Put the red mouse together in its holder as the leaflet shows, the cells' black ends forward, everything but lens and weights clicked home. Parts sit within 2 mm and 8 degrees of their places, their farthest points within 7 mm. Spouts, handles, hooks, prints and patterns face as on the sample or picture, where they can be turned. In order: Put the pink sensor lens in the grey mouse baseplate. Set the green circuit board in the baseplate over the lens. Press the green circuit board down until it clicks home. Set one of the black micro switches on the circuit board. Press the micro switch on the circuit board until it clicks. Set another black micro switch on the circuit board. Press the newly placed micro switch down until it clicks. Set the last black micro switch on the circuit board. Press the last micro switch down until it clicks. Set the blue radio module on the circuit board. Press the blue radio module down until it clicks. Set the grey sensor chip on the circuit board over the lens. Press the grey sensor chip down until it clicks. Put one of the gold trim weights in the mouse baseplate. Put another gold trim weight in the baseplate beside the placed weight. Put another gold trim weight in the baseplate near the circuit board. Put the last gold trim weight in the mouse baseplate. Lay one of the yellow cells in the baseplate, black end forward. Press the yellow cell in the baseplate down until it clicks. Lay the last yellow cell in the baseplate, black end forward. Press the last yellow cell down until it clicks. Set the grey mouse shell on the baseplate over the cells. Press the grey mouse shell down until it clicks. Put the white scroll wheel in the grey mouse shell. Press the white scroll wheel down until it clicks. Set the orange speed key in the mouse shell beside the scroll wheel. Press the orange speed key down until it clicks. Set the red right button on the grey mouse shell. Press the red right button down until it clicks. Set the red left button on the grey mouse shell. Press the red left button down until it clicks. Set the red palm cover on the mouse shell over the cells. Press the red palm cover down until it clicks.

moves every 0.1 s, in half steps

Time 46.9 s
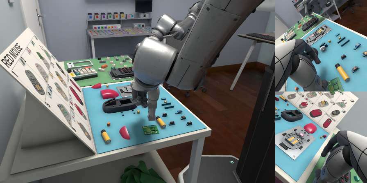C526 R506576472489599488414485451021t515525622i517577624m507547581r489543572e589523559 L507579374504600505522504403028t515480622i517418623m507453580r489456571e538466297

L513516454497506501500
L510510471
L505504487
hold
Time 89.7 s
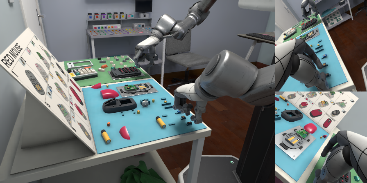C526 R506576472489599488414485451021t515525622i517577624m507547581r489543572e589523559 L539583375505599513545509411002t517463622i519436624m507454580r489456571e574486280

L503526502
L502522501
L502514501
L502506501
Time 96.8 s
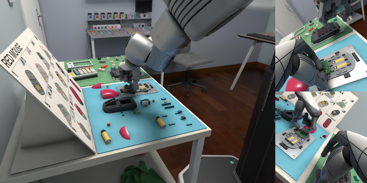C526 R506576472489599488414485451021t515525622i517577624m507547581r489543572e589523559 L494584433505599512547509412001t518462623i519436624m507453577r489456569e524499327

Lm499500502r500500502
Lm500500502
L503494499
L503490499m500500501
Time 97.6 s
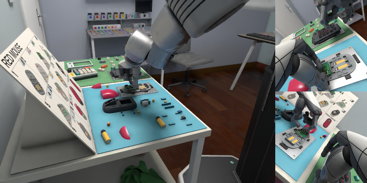C526 R506576472489599488414485451021t515525622i517577624m507547581r489543572e589523559 L494582433505599512547509412002t517463623i518435624m507453580r489456571e524498327

L502498501
hold
L502498501502500501500
L499498506510508503500
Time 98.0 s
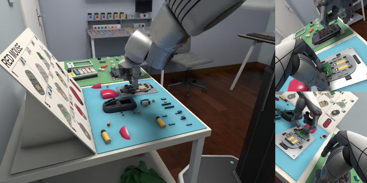C526 R506576472489599488414485451021t515525622i517577624m507547581r489543572e589523559 L494582434504599513546510412002t517463623i518435624m507453580r489456571e523497327

L497498512515514506500
L498500511513510505500
L501504503505504503500
L501510498
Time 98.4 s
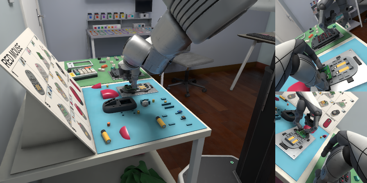C526 R506576472489599488414485451021t515525622i517577624m507547581r489543572e589523559 L493582436502598520540517410002t517463623i518435624m507453580r489456571e525500327

L501514498
L503520499
L503526499
L502530501
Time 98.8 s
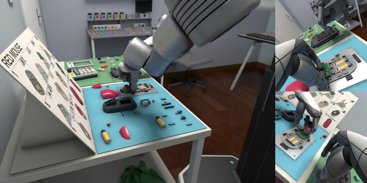C526 R507576472489599488414484451021t515525622i517577624m507547581r489543572e589523559 L493584435502598520540518410000t518460619i518435624m507453580r489456571e525501328

L502534501t499503503
L501532503t499504504
Lt498506506
Lt498507507
Lt498508508
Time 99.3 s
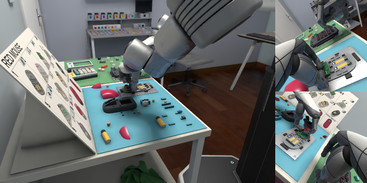C526 R507576471489599488414485451021t515525622i517577624m507547581r489543572e589523558 L493585435502598520540518410000t519459617i518435624m507453580r489456571e525502328

Lt498509508
Lt498510509
L502526504t498508507i501503499
L502518504t499499503i502511495m500500498r500500498
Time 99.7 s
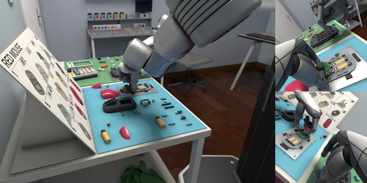C526 R507576472489599488414485451021t515525622i517577624m507547581r489543572e589523559 L493585435502598520540518410000t518460617i519436623m507453580r489456571e525502328

L501504503t500490499i504518490m500500496r500500497
L502478504t500486498i503518490r500500497
L506452501t499504503i497490505m500500499r500500499
L517434487t498507504m500500504r500500503
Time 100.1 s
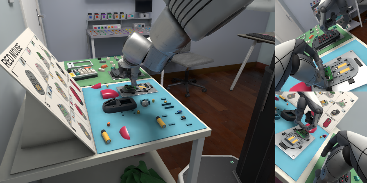C526 R506576472489599488414485452021t515525622i517577624m507547581r489543572e589523559 L493579435502598520540517410000t518458620i521442621m507453576r489456568e524499327

L531432470498498499500i497489504
L549442452497498498500t499503502i498496501
L560456440497498498500
L569472429495496497500
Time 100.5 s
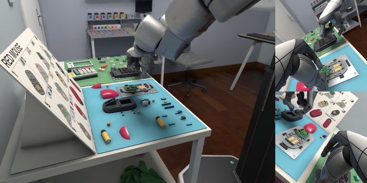C526 R507576472489599488414485451021t515525622i517577624m507547581r489543572e589523559 L503568425503598518542515411003t517463623i518435624m507453580r489456571e528491315

L574482425495496497500e542472434
L577492422494496494500e550476434
L576500424494496494500e558486436
L574512427493498496500e561496443
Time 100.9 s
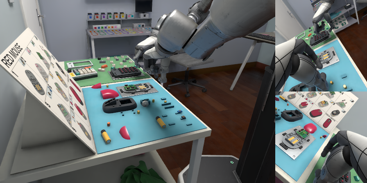C526 R506576472489599488414485451021t515525622i517577624m507547581r489543572e589523559 L519566408504599514546510412003t517463623i518435624m507453580r489456571e540487300

L566524434495498497500e558502452
L556538442495498497500
L550548450495498497500
L542548460497498498500
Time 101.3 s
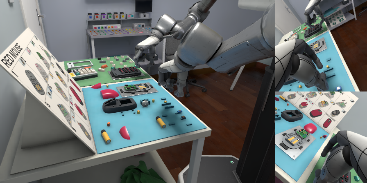C526 R506576472489599488414485451021t515525622i517577624m507547581r489543572e589523559 L530574397506599510547506412003t517463623i518435624m507453580r489456571e552489291

L535544467
L525532477498498499500
L515518486
L508508493
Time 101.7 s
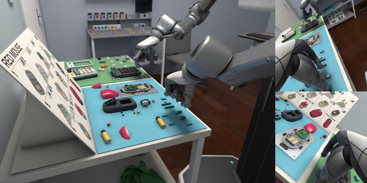C526 R506576472489599488414485451021t515525622i517577624m507547581r489543572e589523559 L535580392506599510548505413003t517463623i518435624m507453580r489456571e559493288

hold
hold
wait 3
L501498503
hold
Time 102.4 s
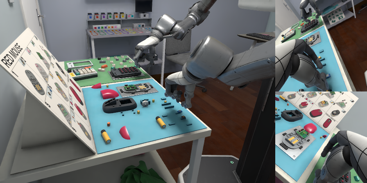C526 R506576472489599488414485451021t515525622i517577624m507547581r489543572e589523559 L535580392506599510548505413003t517463623i518435624m507453580r489456571e559494288

hold
hold
L502504501
L502512501500502500500
L502520501
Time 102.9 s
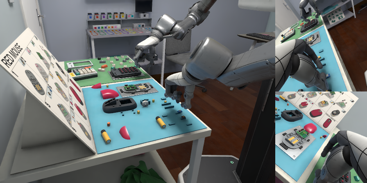C526 R506576472489599488414485451021t515525622i517577624m507547581r489543572e589523559 L535581392506599510548505412003t517463623i518435624m507453580r489456571e559494289

L502524501500502500500
L503526499500502500500
L503522499500502500500
L500514500500502500500
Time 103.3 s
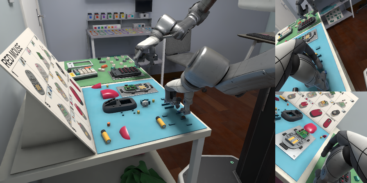C526 R506576472489599488414485451021t515525622i517577624m507547581r489543572e589523559 L535586392507599509547505412003t517463623i518435624m507453580r489456571e560498290

L500506500
hold
hold
hold
Lt501496500i501503500
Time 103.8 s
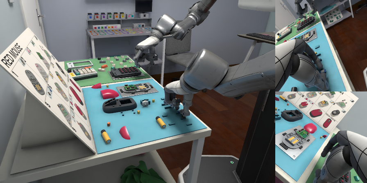C526 R506576472489599488414485451021t515525622i517577624m507547581r489543572e589523559 L535588392507599509546505411003t517463623i518435624m507453580r489456571e559498290

L502498501t501494500i501505500
hold
Lt501494500i500505500
Lt501495500i500505500
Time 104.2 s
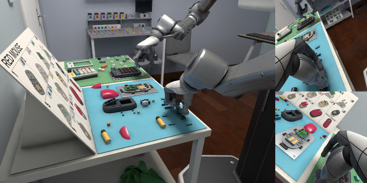C526 R506576472489599488414485451021t515525622i517577624m507547581r489543572e589523559 L535588392507599509546505411000t518457623i519440624m507453580r489456571e559498290

Lt500499500i500501500
Lt500497498i500503498m500500498r500500498
Lm500500497r500500497
Lt501495498i501504498m500500497r500500497
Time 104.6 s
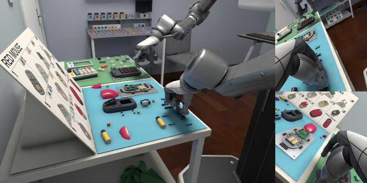C526 R506576472489599488414485451021t515525622i517577624m507547581r489543572e589523559 L535588392507599509546505411000t518458623i519440624m507453578r489456569e559498290

Lm500500497r500500497
hold
hold
hold
hold
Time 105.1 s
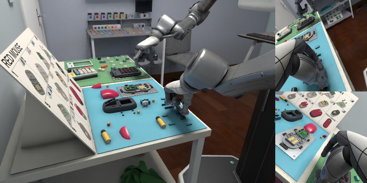C526 R506576472489599488414485451021t515525622i517577624m507547581r489543572e589523559 L535588392507599509546505411000t518457623i520440624m507453576r489456567e559498290

hold
hold
L502496501
L501490503
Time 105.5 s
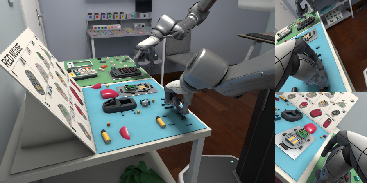C526 R506576472489599488414485451021t515525622i517577624m507547581r489543572e589523559 L535587393507599509546505411000t518457623i520440624m507453576r489456567e559498290

L493482512
L481474526
L464466542
L449462556e430482541
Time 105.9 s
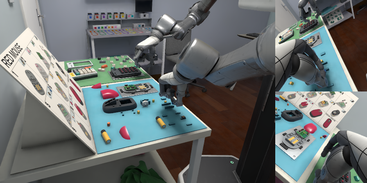C526 R506576472489599488414485451021t515525622i517577624m507547581r489543572e589523559 L529582399507599510546505411000t518457623i520440624m507453576r489456567e553496293

L439468566e421484553
L435474573e420490562
L433482577500498500500e425496570
L433490577e430498573
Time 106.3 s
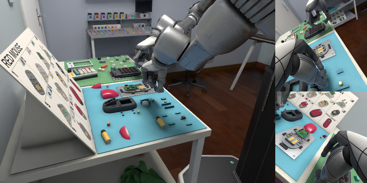C526 R506576472489599488414485451021t515525622i517577624m507547581r489543572e589523559 L514577415508599509547505412000t518457623i520440624m507453576r489456567e537494306

L433496577e437500577
L434500575e443500578
L436504571e451502578
L441510565e458504573
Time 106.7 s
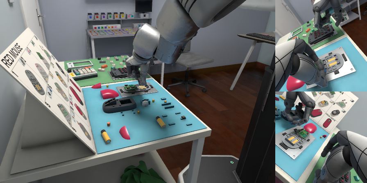C526 R506576472489599488414485451021t515525622i517577624m507547581r489543572e589523559 L500578430508599509547504412000t518457623i520440624m507453576r489456567e524493322

L449512556e468504563
L460510546501498503500e477506556
L472508532
L483504518
